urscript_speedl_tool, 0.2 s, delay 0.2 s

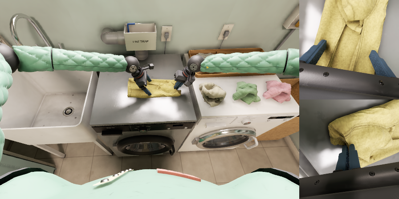R 169 706 561, -35 94 0, -94 -35 0, 4. L -2 701 560, 46 89 0, 0 0 -100, 100. Base. Head 0 56. Camera 723, 0 83 55, 100 0 0

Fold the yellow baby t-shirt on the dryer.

speedl(in_tool([0.000, 0.000, 0.000, 0.00, 0.00, 0.00]), a=5) # right
rq_move(241) # right
speedl(in_tool([-0.001, 0.000, -0.001, 0.00, 0.00, 0.00]), a=5) # left
rq_move(23) # left
set_base([0.000, 0.000, 0.00])
set_head([0.00, 0.00])
